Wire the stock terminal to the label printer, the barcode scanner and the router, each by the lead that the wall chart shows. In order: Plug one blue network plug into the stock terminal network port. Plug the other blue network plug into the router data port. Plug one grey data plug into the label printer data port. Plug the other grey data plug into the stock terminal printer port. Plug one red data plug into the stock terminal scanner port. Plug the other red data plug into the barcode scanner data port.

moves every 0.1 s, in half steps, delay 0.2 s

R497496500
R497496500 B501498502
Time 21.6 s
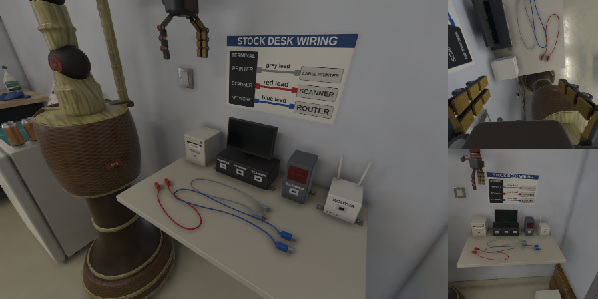C528 R470507430500600500434500425132e372406452

B502493508
B504487516
B506480524
B509473532
B511467540
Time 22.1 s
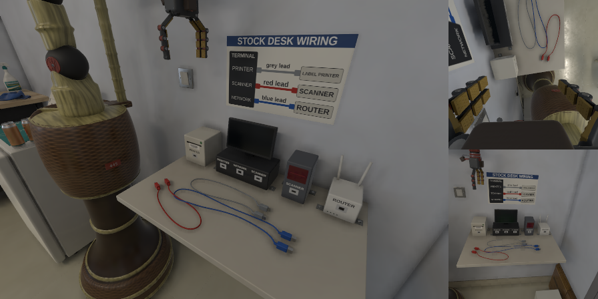C528 R469507431500600500438500422132e370406448

B513461547
B515456553
B518451559
B520446565
B521442569
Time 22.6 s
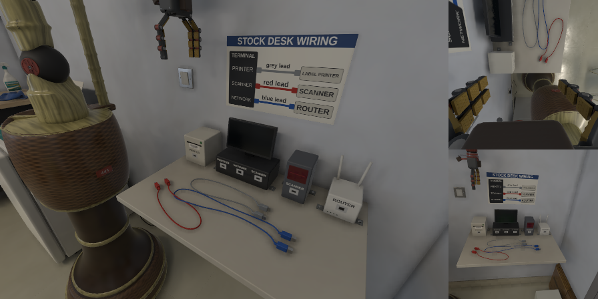C528 R464507431500600500453500412132e364406430

B522439573
B523437577
B524435579
B525434580
B526433581
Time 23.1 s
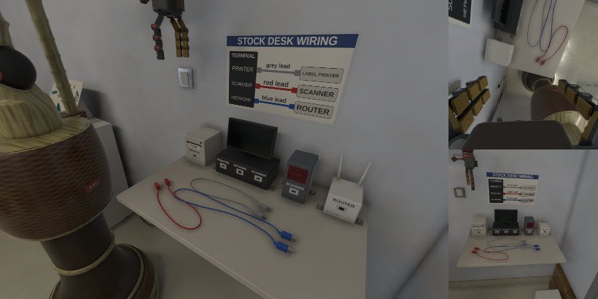C528 R458507430500600500480500402132e362406401

B525433582
B525434581
B525435579
B523437576
B522440573
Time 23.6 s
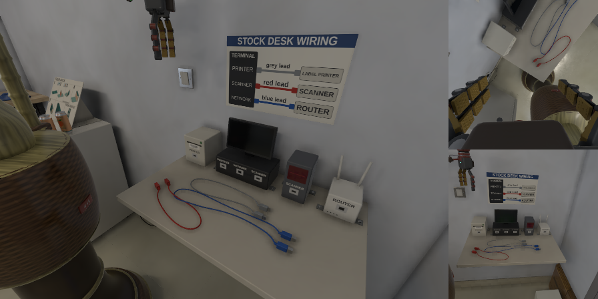C528 R451507428501600500511500401132e369406371

B521443569
B519447564
B517451558
B515456552
B513462546
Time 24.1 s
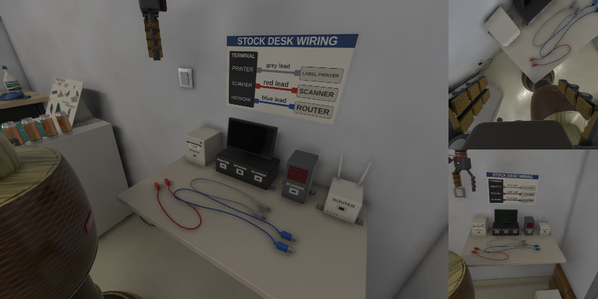C528 R447507424500600500536500407132e382406349

B511468539
B509473532
B507480524
B504487516
B502494507
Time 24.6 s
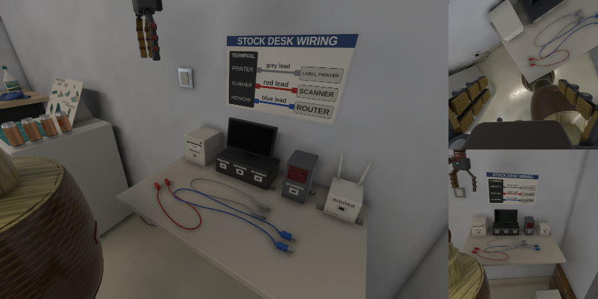C528 R445507422500600500548500412132e391406338

hold
hold
hold
hold
hold
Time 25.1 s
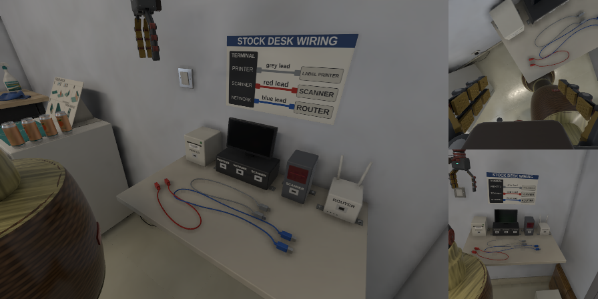C528 R444507422500600500549500413132e392406337

hold
hold
hold
R498498496
R498508496e503512506
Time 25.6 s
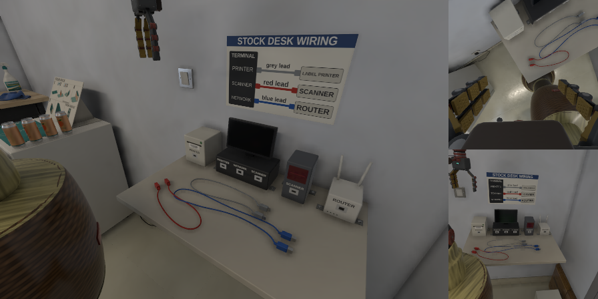C528 R444507422500600500549500413132e392406337

R500522497e504528507
R500538497e504540507
R500546497e506544508
R498548496e504544507
R498540496e503542506
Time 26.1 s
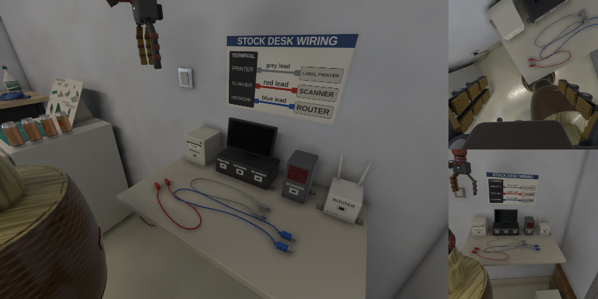C528 R444515422500600500549500413132e392413337

R498536496e503542506
R498536496e503542506
R500538497e504542507
R500536497e504542507
R500530497e502542504
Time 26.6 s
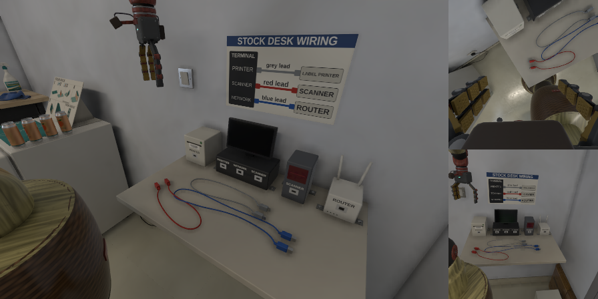C528 R444527422500600500549500413132e392424337

R498518496e501536501
hold
hold
hold
hold
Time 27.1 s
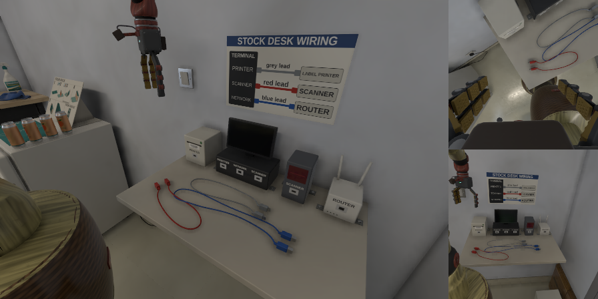C528 R444532421500600500549500413132e391431336

hold
R515510481503506500460
R534524461506512497460
R553536443507518496460
R564544431510522495500
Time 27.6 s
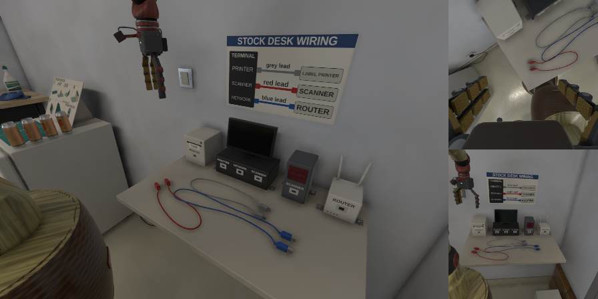C528 R448535418501600502545501411132e391431335

R571550424511524494500
R575554420511524494460
R575554420511524494460
R577554418511526494460
R577554418511526494460
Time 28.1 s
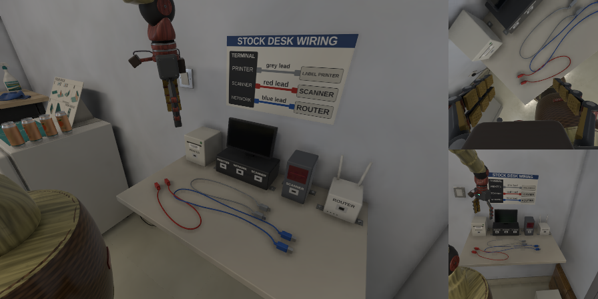C528 R470551396506599513522512403103e393432331

R577556418513526495460
R577556418513526495460
R578556420513526495460
R578554420513526498460
R577556418513526498460
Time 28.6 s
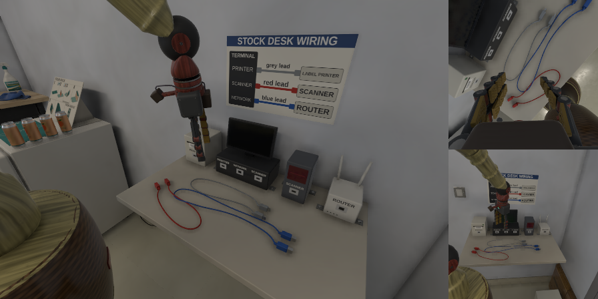C528 R490565377512597523501523403062e404435330

R577556418513526498467
R577556418513526498500
R578554420514524500500
R578556420514524500500
R578556420514526500500
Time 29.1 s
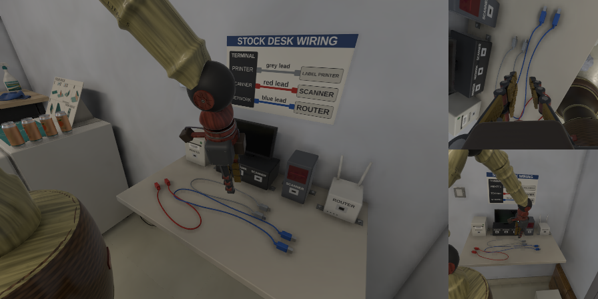C528 R511581356517593533478536409020e425444325

R575556422516524501500
R567556434513522501500
R559554448511518500500
R544546470508514500500
R529536486504508498500
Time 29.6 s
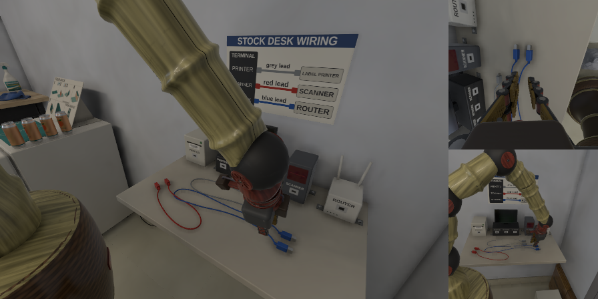C528 R533598336522588542459547422020e445458315

R516522498501504499500
R504510504
R499502504
hold
hold
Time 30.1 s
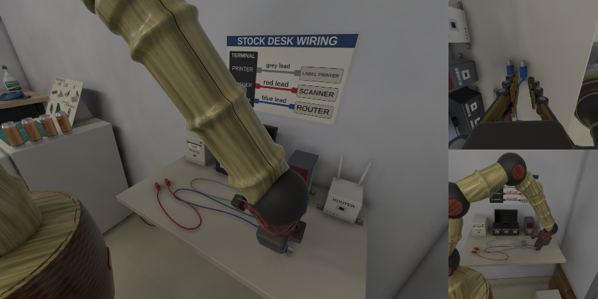C528 R536603335523587542457548424020e451464313

R497498500
hold
R499500501
R497502503
R496506504499502499500
R496506504
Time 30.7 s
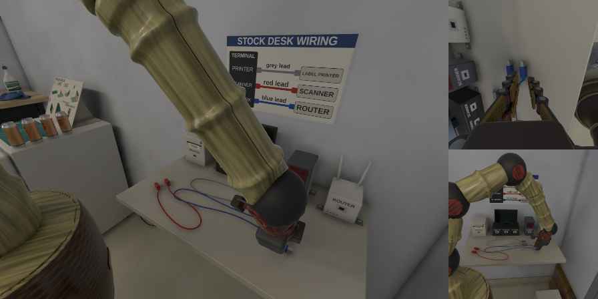C528 R536603335523587542457548424020e451464313

R496506504
R497508503501500499500
R497508503
R497506503
R499506504499502499500
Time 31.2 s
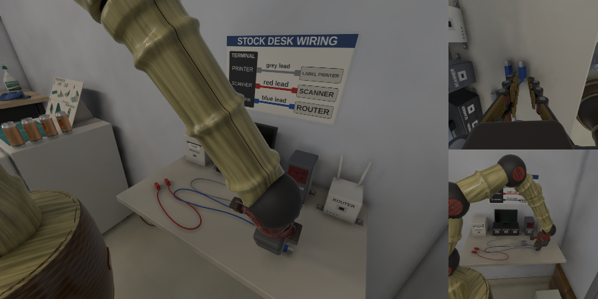C528 R536606336525587542456549424020e452466314

R500506506
R502506507
R500506506
R500506506
R500506506
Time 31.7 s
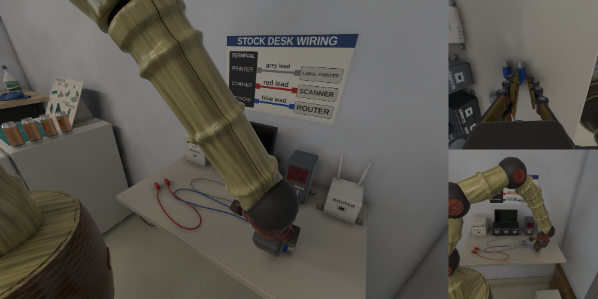C528 R537609338525587541456549424020e453467315

R499506507
R496496499
hold
hold
hold
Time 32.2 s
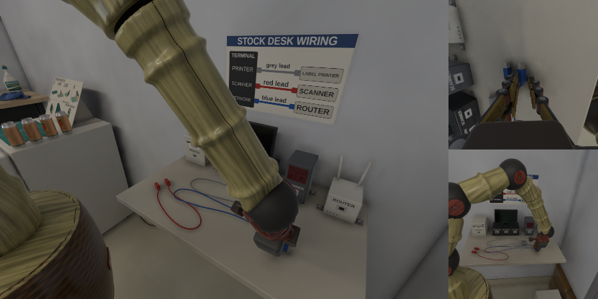C528 R537610338526587542456549425020e454468315

hold
hold
R496498502
R497500503
R500500508497500503500
R505502513493500504500
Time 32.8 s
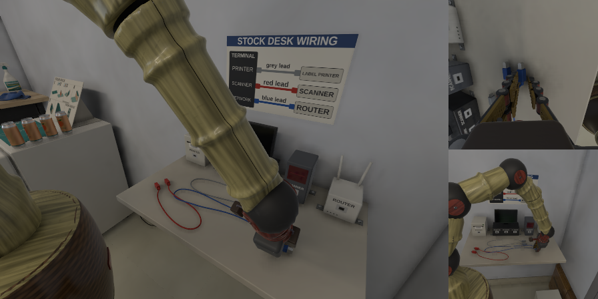C528 R537610338526587542456549425020e454468315

R505504515488500507500
R502504513482500511500
R502504513479500513500
R505500510478500512496
R503500508485500508500
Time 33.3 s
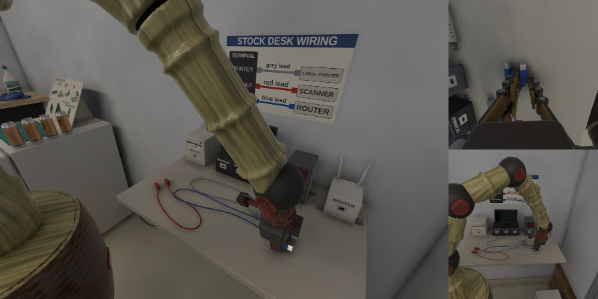C528 R539611342517594528452533418020e457467321

R502498504494500503495
R497498500
hold
hold
R499498501499500501500
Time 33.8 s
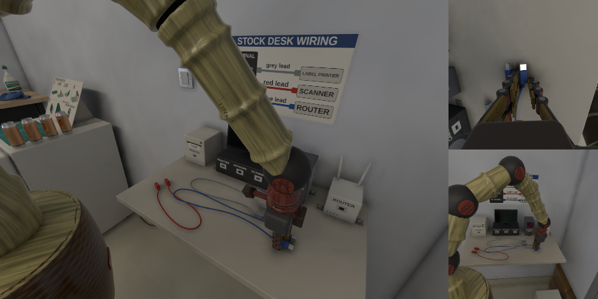C528 R539611342515596524452528417016e459466323

R499498504488500507500
R500500508475500515500
R503504511469500518500
R504508507468500517492
R500508503479500511492
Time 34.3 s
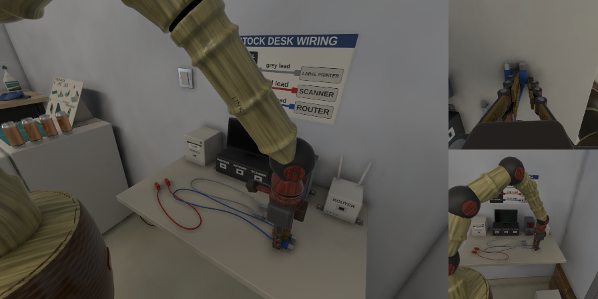C528 R540612344504600506450507414016e462468329

R499506501494500503492
R497504500500500500500
hold
hold
hold
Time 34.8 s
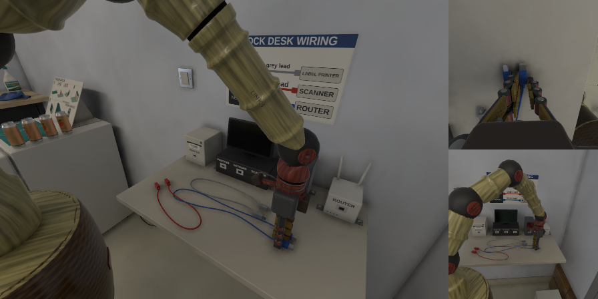C528 R540612344501600500449500414015e464471333

hold
R496478502500494500500
R493452507500484500500
R491438516500468500500
R487442523500456500500
R487456526500448500500
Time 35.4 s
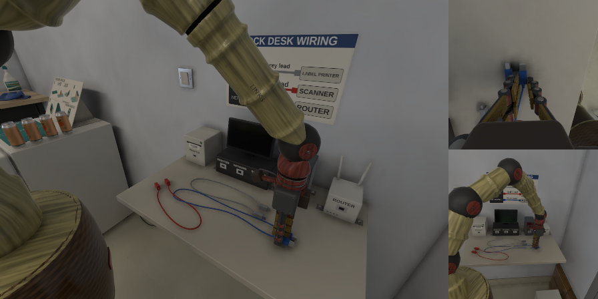C528 R540606345501600500457500410015e460466333

R485468527500442503500
R481476532500440503500
R477476536500442500500
R466478542500442500500
R455482548501444501500
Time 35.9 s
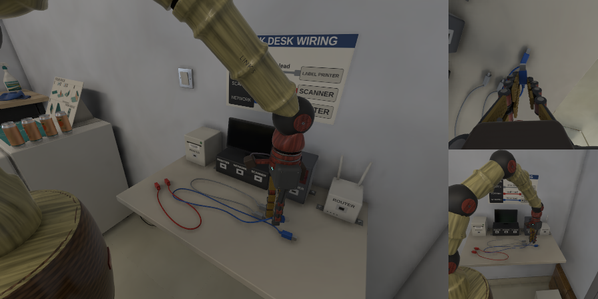C528 R536597353500600500509500400015e455461337

R445488556501444501500
R437492564500446500500
R430496572500448500500
R428500580501450501500
R432508590503456500500
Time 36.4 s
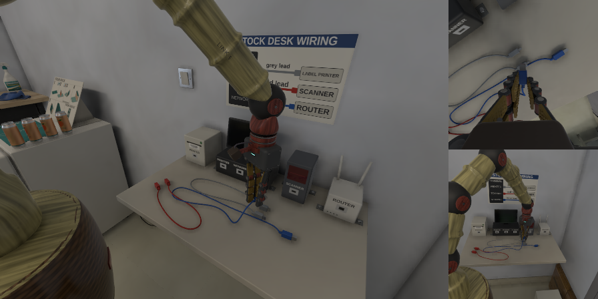C528 R522594368501600499558499419015e445455344

R441514598504462498500
R464524600506472497500
R488528592507484498500
R507528569506492500500
R514522546
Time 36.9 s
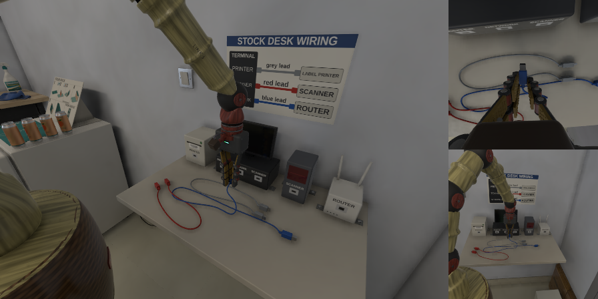C528 R507599394502600501583499444015e441457356

R512514525
R507504510
R504498501
hold
R500498497
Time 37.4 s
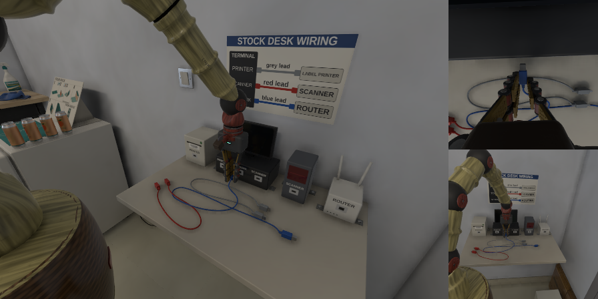C528 R510603404502600503584500446015e444461361

hold
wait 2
R498494496
hold
R498494496
hold
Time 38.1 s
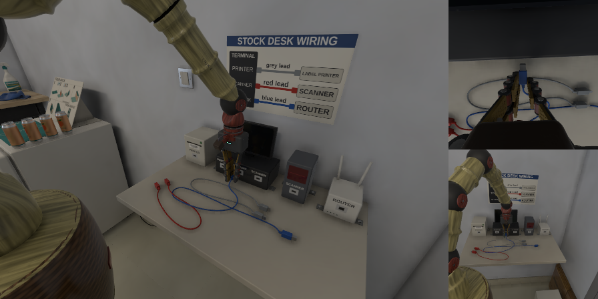C528 R510603404502600503584500446015e444461361

hold
hold
R503496500
R506496505500498500500
R510498512
R513498518
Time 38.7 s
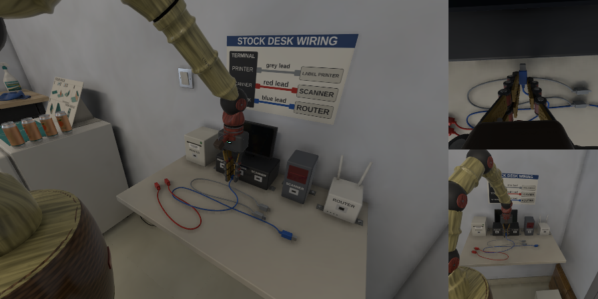C528 R510603404502600503584500446015e445462361

R513496518
R510494515
R510494512
R509494508
R509494508
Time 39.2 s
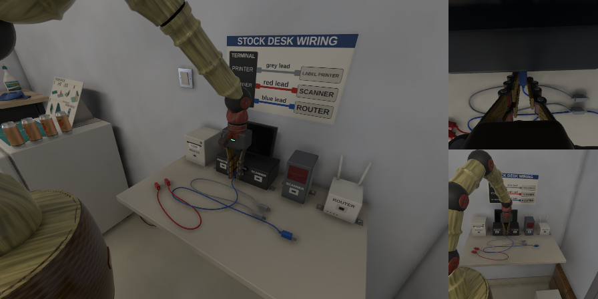C528 R513603408501600502584500447015e447464364

R509494511
R510494512
R510492512
R509492511
R509492508
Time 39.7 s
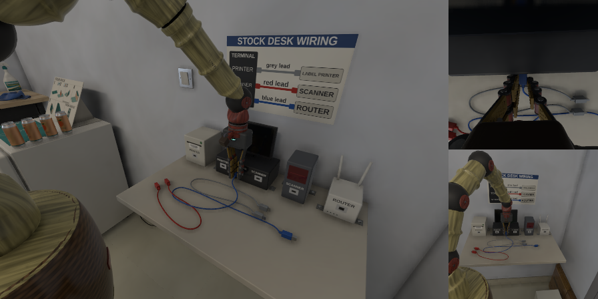C528 R514603409501600502585500447015e447465364

hold
hold
R500494500501500499510
R501492501503500497508
hold
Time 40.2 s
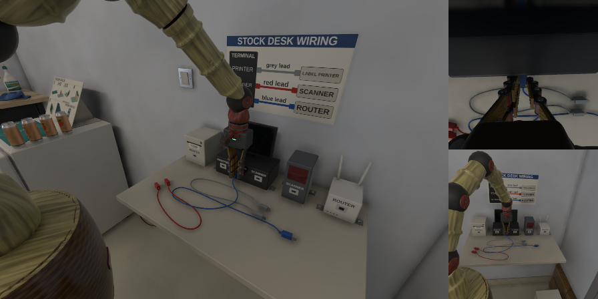C528 R514603409501600502585500447015e447465364

R500492500503500497500
hold
hold
hold
hold
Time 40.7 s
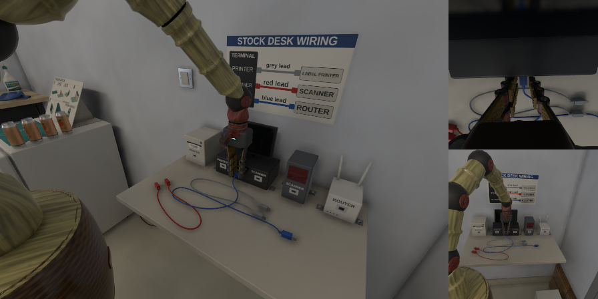C528 R514603410502600503585500447023e446464364

R500472489500502500500
R499448480501506499500
R504438460507518498500
R511448439510532498500
R522470427514542497500
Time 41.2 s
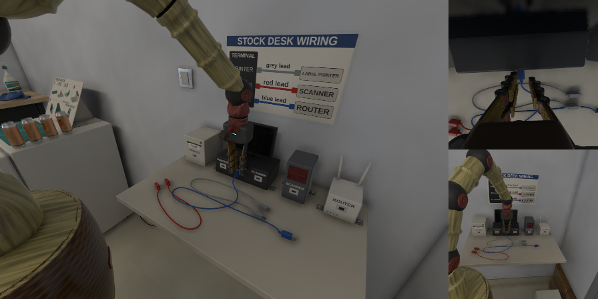C528 R514594406504600505581500441023e443458359

R527494424516546498496
R529506423516548501500
R530504424517550499500
R529500423518548501500
R526500423520548502500
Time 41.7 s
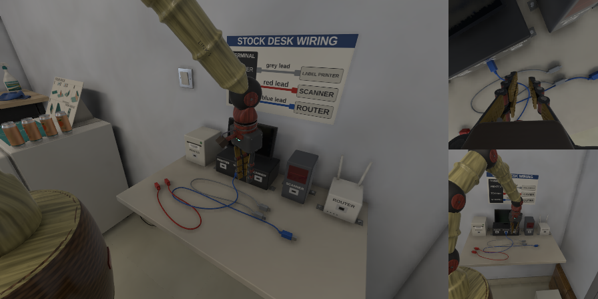C528 R522592386510598517548511413021e442454345

R526502423519548504500
R530500424519548504500
R530502424520546505500
R527506424520546508500
R527508424522546509500
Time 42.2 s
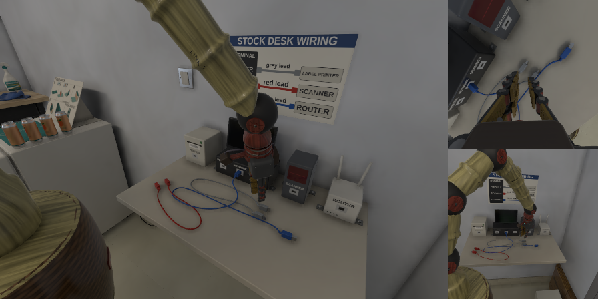C528 R530593365517594530505530405019e445455331

R527512427522544509500
R525516435520540508500
R524520448517534508500
R519526468513524507500
R514528485510516504500
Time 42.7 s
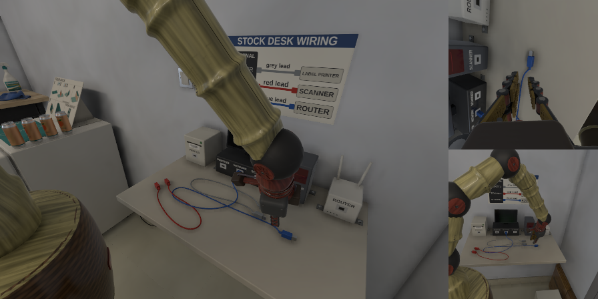C528 R539599345522588542464547419019e451460319

R507520498504508501500
R502508504
R499500504
hold
hold
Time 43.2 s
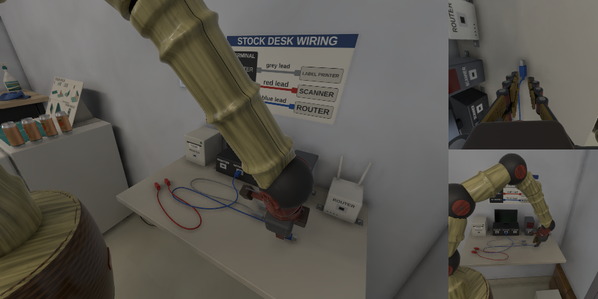C528 R541603344523587543459549423019e455464318

hold
R497498500
R494498503
hold
hold
hold
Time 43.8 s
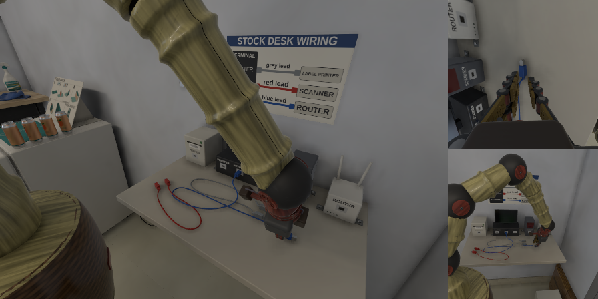C528 R541603345523587543459549423019e455464318

R502510507
R506522514
R506526514
R503518508
R497512503
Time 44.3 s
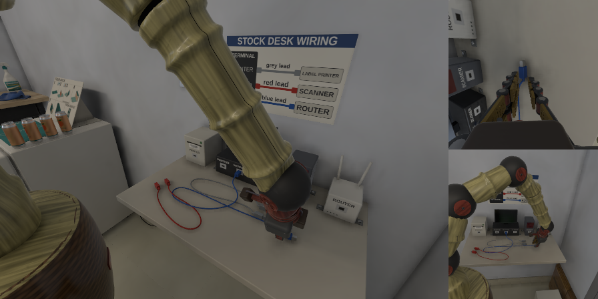C528 R542608347523587543459549423019e458467319

R496506502
R497502503
R499500504
R503500508496500502500
R505500513492500503500
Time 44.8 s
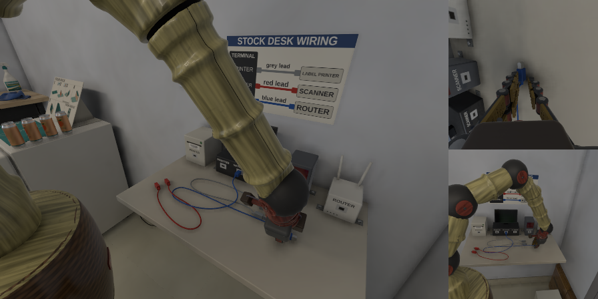C528 R542610347523587543460549423019e459469319

R505504515486500506500
R502504513482500511500
R502504513478500512500
R503500511478500512500
R502500507485500508496
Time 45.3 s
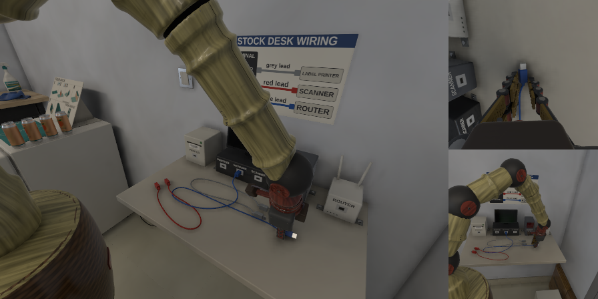C528 R544611351516594529456533416019e462468325

R500498503
R497498503492500503500
R499500504482500511500
R500502508471500517500
R502506510467500518500
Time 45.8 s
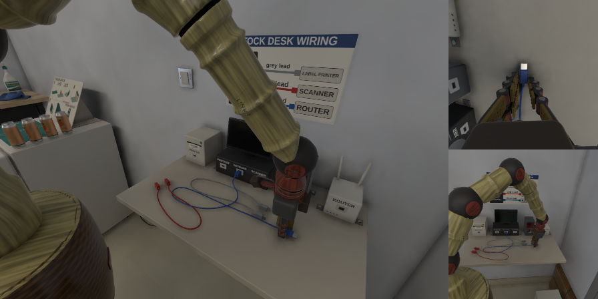C528 R545611352510598518455521413019e464469331

R502506507472500512500
R500506503
R499504501499500499492
R497504500501500499492
R497504500501500501492
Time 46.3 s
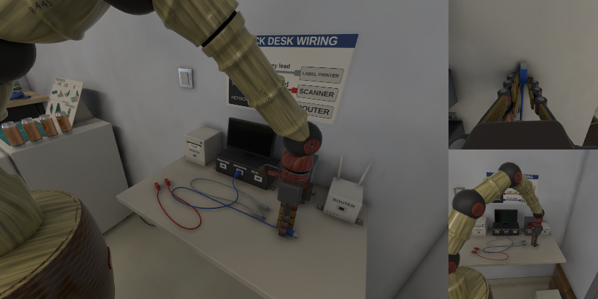C528 R545612353501600500453500412016e467473338

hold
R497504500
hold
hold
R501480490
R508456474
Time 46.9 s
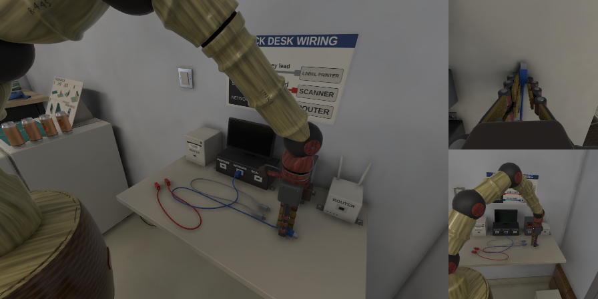C528 R546612353501600500453500412015e468474338

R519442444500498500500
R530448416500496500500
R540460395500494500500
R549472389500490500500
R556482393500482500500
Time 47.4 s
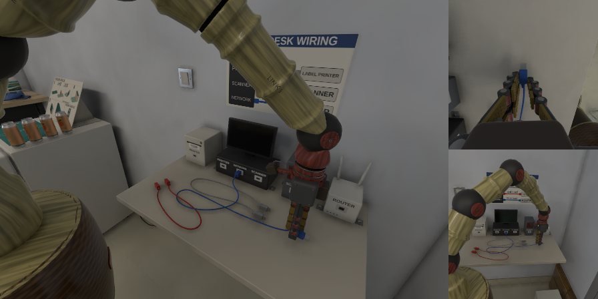C528 R551601339501600501455501411017e467470328

R560486403497472500500
R563486427499458499500
R561488453499448499500
R556492478497446497500
R552494494499444499500
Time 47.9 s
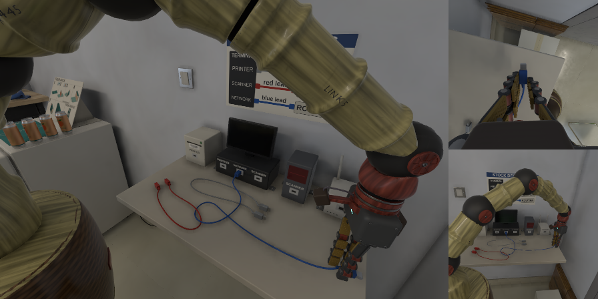C528 R568598314499600501481501402015e476481317

R546494507500444497500
R542496514501444496500
R535498524503444497500
R529498536504444496500
R519500553505446491500
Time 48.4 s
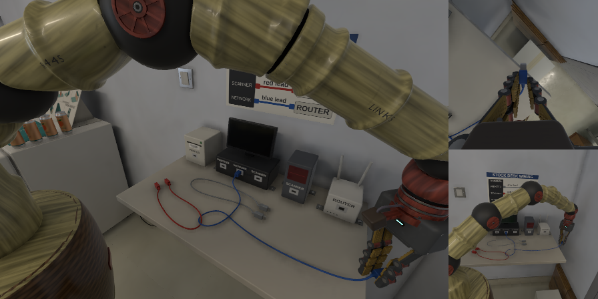C528 R582597314500600501534501406015e483492317

R504500572508448488500
R486502594511454488500
R475504606512462487500
R481510605511470488500
R489516594510476490500
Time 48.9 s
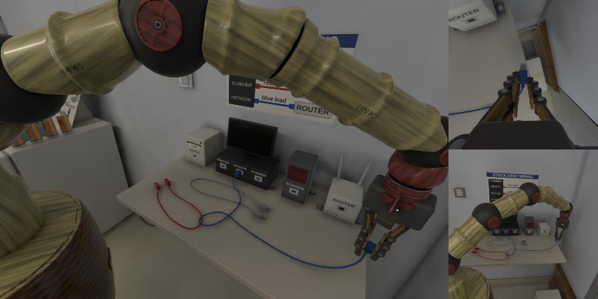C528 R584599333506599509574501433015e481489325

R502520571505486494500
R509516549504494496500
R508508527
R502504513
hold
